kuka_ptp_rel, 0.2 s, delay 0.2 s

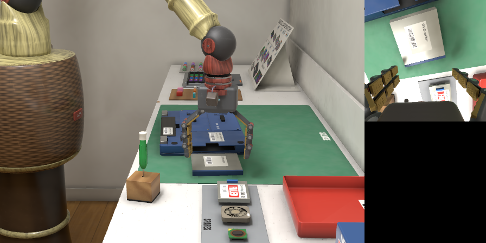R joints 24 54 18 61 0 46 -117, 713 -296 57, 0 0 -100, 100 6 0, 131. Torso joints 299. Base. Camera 939 -1522 511, -24 93 -28, 97 25 -1

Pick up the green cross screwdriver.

PTP_REL {A1 1.64, A2 -3.22, A3 0.04, A4 2.01, A5 0.09, A6 1.33, A7 18.93}
GRIP(81.7)
